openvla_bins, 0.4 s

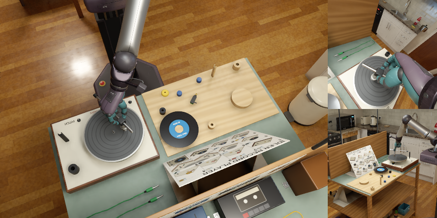R -164 39 1003, 16 56 81, -70 64 -31, 9, tips 15 30 124, 15 63 125, 7 45 62, -10 43 56, -22 42 51. Base. Camera 1161, 0 -42 -91

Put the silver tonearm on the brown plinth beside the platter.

66 169 112 128 141 159 0 128 128 128 128 128 128 128 128 128 128 128 128 128 128 128 128 128 128
